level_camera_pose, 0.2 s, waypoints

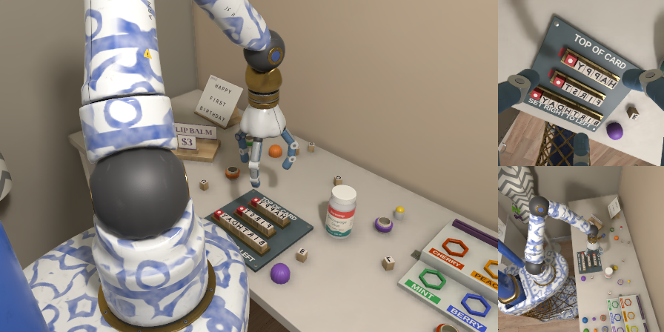R 30 498 726, 1 100 0, 69 -1 -72, 89, tips 0 -53 147, 46 26 146, -45 26 147. Base. Camera 1361, 0 56 83, 100 0 0
R507624432501600500569499428089t500500500i500500500m500500500 B500500500

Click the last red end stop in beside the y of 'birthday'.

R510624432501600500569499428089m499500500
